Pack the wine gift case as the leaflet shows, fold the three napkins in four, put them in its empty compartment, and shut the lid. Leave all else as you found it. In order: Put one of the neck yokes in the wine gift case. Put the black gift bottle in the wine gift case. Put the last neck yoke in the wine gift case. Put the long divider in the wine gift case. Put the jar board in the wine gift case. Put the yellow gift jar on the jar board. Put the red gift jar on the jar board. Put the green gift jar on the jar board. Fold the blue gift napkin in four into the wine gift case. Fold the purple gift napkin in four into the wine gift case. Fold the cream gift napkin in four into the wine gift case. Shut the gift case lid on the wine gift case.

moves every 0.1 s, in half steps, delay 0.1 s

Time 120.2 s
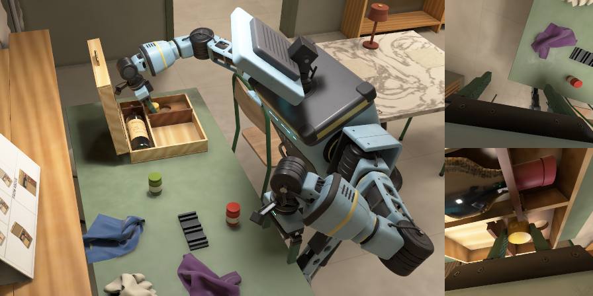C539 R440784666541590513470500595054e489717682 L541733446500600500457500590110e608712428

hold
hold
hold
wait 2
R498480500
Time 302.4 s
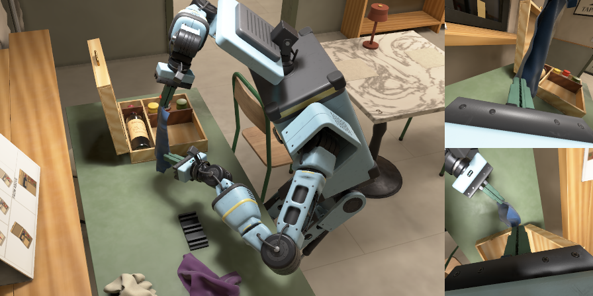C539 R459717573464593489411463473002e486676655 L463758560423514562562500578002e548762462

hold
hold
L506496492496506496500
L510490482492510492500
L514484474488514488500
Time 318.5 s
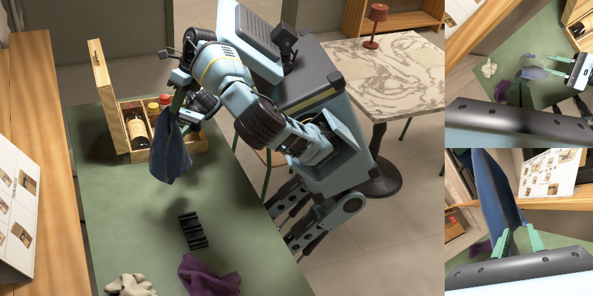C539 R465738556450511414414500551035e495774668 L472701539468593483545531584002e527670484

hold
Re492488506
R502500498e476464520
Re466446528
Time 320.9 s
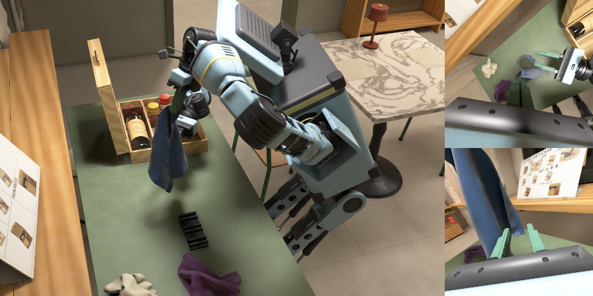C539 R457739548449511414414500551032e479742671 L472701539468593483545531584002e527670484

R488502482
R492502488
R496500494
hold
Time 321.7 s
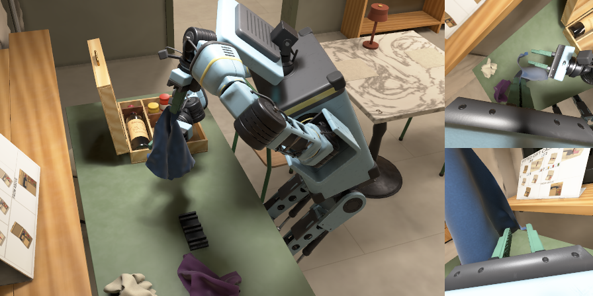C539 R455740545449510414414500551032e478743668 L472701539468593483545531584002e527670484

hold
hold
hold
hold
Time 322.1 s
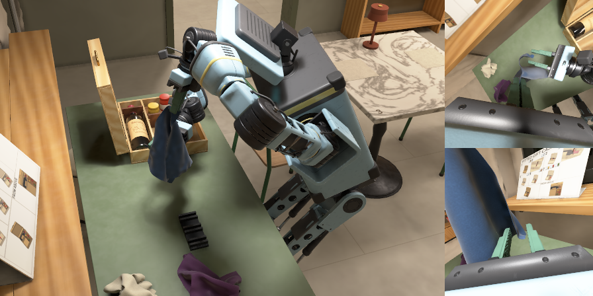C539 R455740545449511414414500551032e478743668 L472701539468593483545531584002e527670484

hold
hold
hold
R500502500500500500488
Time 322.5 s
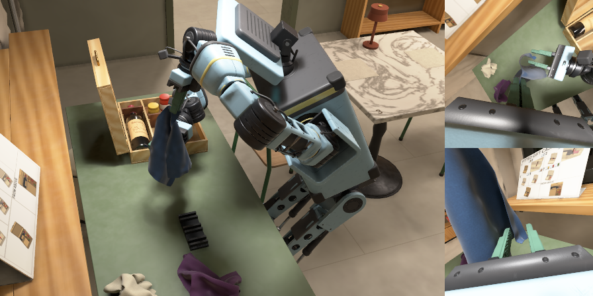C539 R455740545449511415414500551032e478743668 L472701539468593483545531584002e527670484

R500502500500500500478
R500502500
R500502500500500500484
R500504500
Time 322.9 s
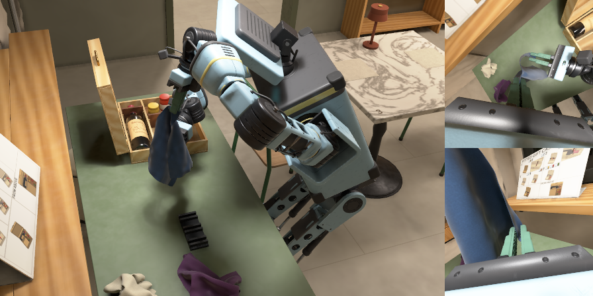C539 R455740545449511414414500551003e478743668 L472701539468593483545531584002e527670484

hold
R500502500
R500502500
hold
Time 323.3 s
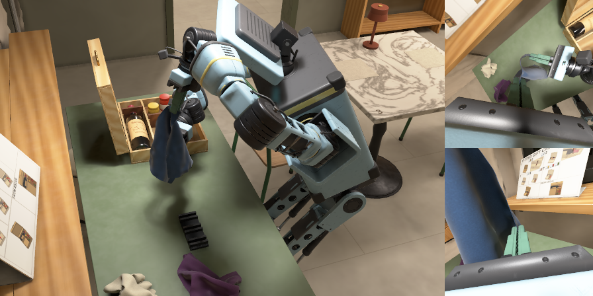C539 R455741545449511414414500551002e478743668 L472701539468593483545531584002e527670484

hold
hold
hold
hold
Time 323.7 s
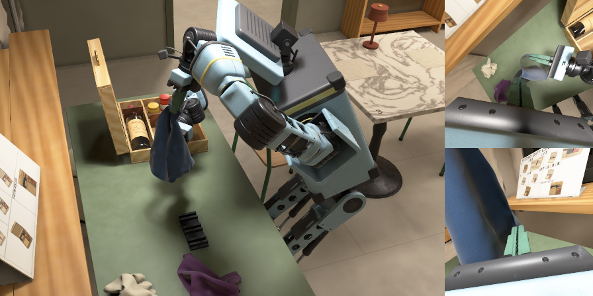C539 R455741545449511414414500551002e478744668 L472701539468593483545531584002e527670484

hold
hold
hold
hold
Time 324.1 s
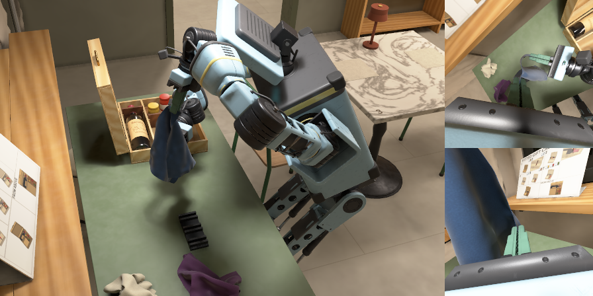C539 R455741545449511414414500551002e478744668 L472701539468593483545531584002e527670484

R502498508504496498500 L502506496502504500500
R502496518510492496500 L504512494502510500500
R502494526518486494500 L506518492504516500500e512512474
R506494532522482492500 L508522492506522500500
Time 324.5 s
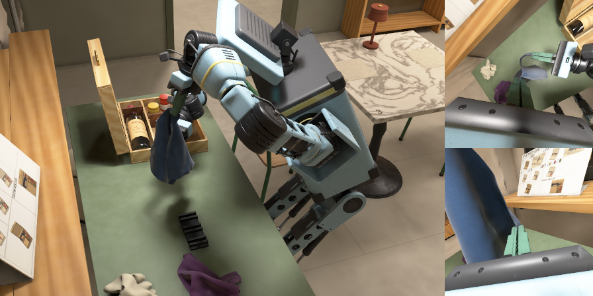C539 R455740548455518413411498546002e477735673 L472703538467593487551530581002e529671481

R509492536524480492500 L508524492506524498500
R511494536524480492500 L508526492504522498500
R511492536524480492500 L510526496504522500500
R510492534522482490500 L510522498506524500500
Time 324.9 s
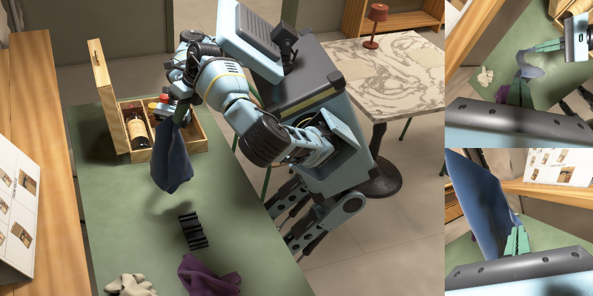C539 R457739556469536412405497532002e479711681 L474709536466594496564526572002e531677474

R510492528518486492500 L508518498504520498500e498534478
R510496520514488494500e530386488 L504514500504514498500e492532486
R516504510514486494500e539370459 L502512502502510500500
R506498514512490496500e559350437 L504510500502510500500
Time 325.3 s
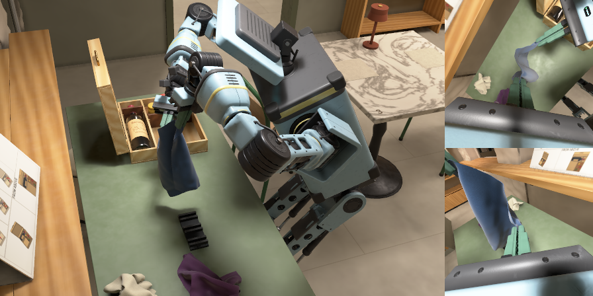C539 R460738561481548414402500521002e486685678 L475712537466594503573524564002e530683470

R498490518510496500500 L506512500502510498500
R502492520512494502500e559400441 L506512502500510498500
R506500520514492500500e543438459 L504510504498508498500
R506500520516492500500e526470486 L502510504498508498500
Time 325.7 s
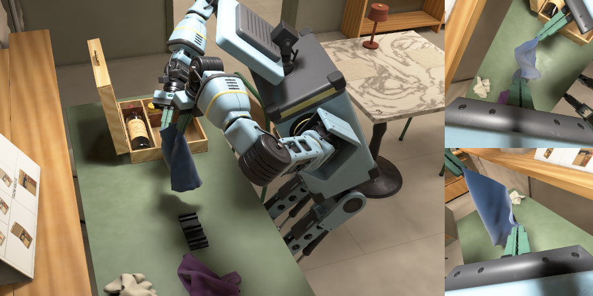C539 R460736565485555418401498517002e498663667 L477715537468595506578523559002e530685469

R508500518516492500500e512488502 L504512504498508498500
R506498516512494500500e506496512 L504508502498508498500
R506498514512494502500e500504516 L506508502498506498500
R506500514512494502500e498506518 L506508504498506496500
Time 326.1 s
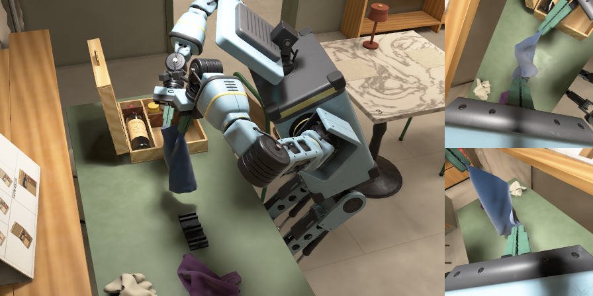C539 R462736569488563423401496512002e499662669 L478717537470595506581522554002e530686469

R504498516512494502500e500504516 L504508504498506496500
R504498516512494504500e500504514 L504510504498506498500
R508496518514492504500e502504516 L508512504496508498500
R512494530522486506500e504504522 L514516508494512496500
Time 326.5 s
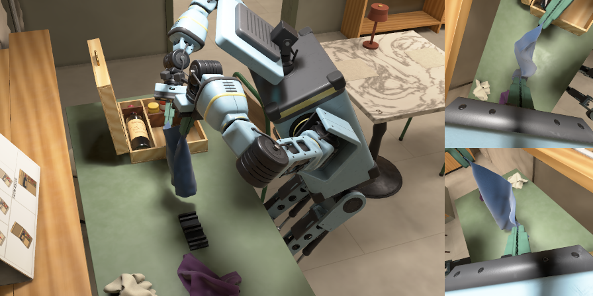C539 R463735572491569429400493506002e500663673 L479719538472596505584522549002e529686469

R515492538528484508500e504504522 L518520512494514492500
R517492542532484508500e504502518 L520522514494516492500
R521496540534482508500e502500510 L520522514492518492500
R523498536534482508500e502498502 L520522512492518492500
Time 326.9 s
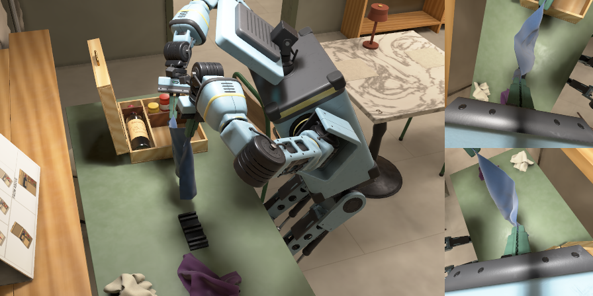C539 R467733581494584446401488491002e501663677 L483724541478597503591519537002e527687470

R524500530532484508500e502496494 L522522512494514494500
R526500524530488508500e500496490 L522520510496510494500
R526502520528492508500e500496488 L522518510496506496500
R524504520526496506500e502494486 L522518510496502496500
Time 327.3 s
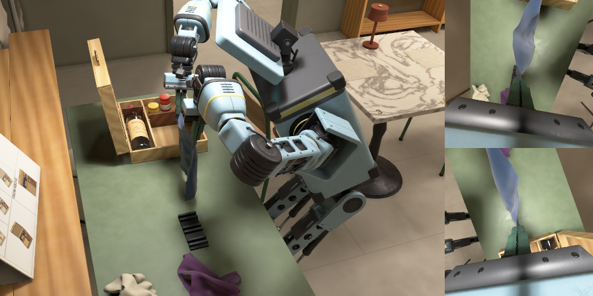C539 R473733586493594466403486480002e501662675 L488728543482598501594517529002e525687472

R524502520524496506500e502494486 L520516508
R526500518524496506500e500494484 L522516508498498496500
R526502518524498506500e500494480 L522516510496498496500
R524504518524498508500e500494478 L522514510
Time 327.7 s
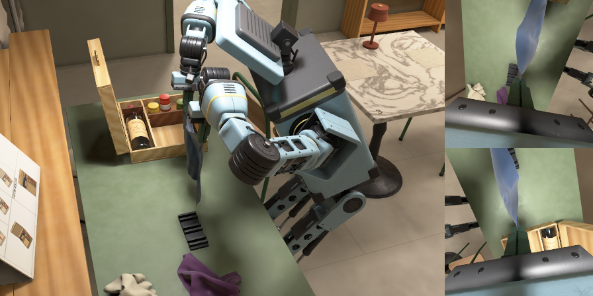C539 R478734590490598483404486475002e501661672 L493732545485599498594515529002e524687473

R524504518524496508500e500494478 L522512510498500498500
R522504514522498504500e500494478 L522512508498500496500
R518502512516498504500e500496480 L518510506
R512502508512498504500e502496486 L514506504498500498500
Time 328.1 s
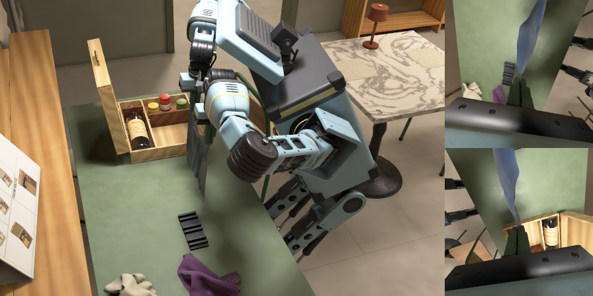C539 R483735593486599499405486471002e501660667 L498734547486599497595514529002e523686474

R508502506508498502500e500498490 L508504502
R504500504504500500500 L504502502
R500500500502500500500
L500500500
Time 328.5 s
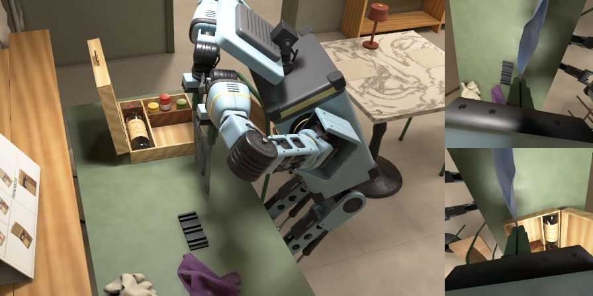C539 R484735594485599503405486470002e501659666 L499735547487599496595514529002e523686474

R500500500
hold
hold
hold
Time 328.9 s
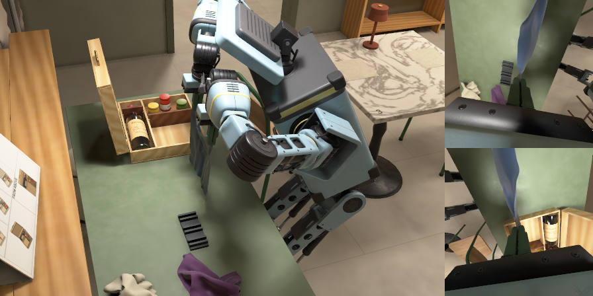C539 R484735594485599503406486470002e501659666 L499735547487599496595514529002e523686474

hold
hold
hold
hold
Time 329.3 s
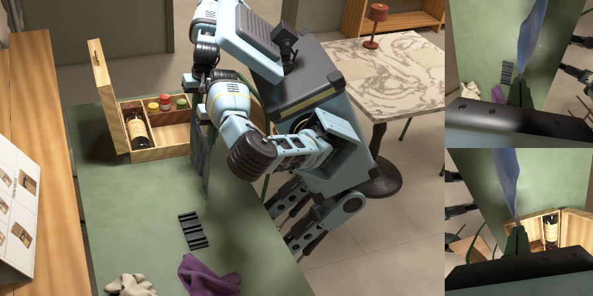C539 R484735594485599503406486470002e501659666 L499735547487599496595514529002e523686474

hold
hold
hold
hold
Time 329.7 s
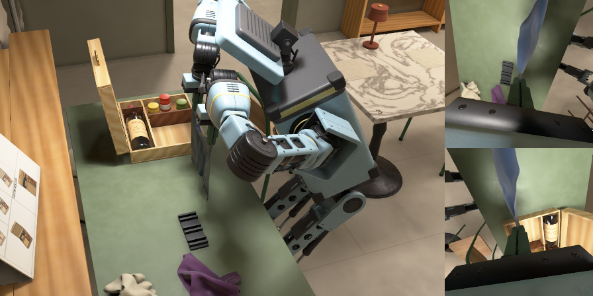C539 R484735594485599503406486470002e501659666 L499735547487599496595514529002e523686474

hold
hold
hold
hold
R496504500e494508502 L496504498
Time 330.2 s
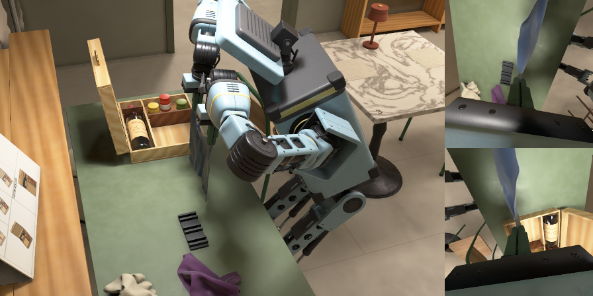C539 R484735594485599503406486470002e501659666 L499735547487599496595514529002e523686474

R490508498500500502500e484516502 L490508496500500502500
R480512498e476524500 L482512492
R474516496500500504500e470530500 L478516488498500502500
R472520494500500504500e468534498 L474520486498500504500
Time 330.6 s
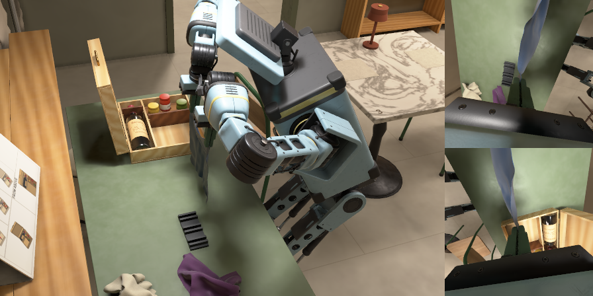C539 R480737594483599503406485471002e496664666 L495737545486599495594515529002e523688473

R470520492500500504500e476526494 L472520488
R468520492500500504500 L470520488500500504500
R468522492500500506500 L468522486498500504500
R466526488498500506500 L466524486498500506500
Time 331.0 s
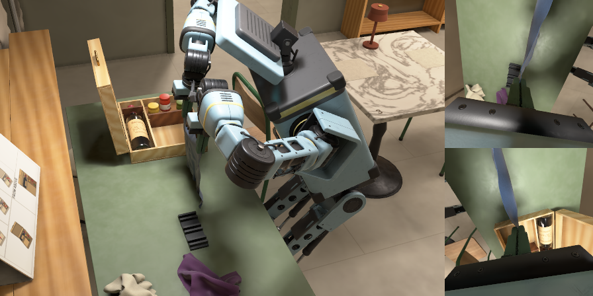C539 R473742592480598503406482471002e492669664 L489742543483598495594518529002e522691472

R462526487498500506500 L462526489498500506500
R460528489498500506500 L460528489498500506500
R460528487498500508500 L460530489498500508500
R460532487498500508500 L460532487498500508500
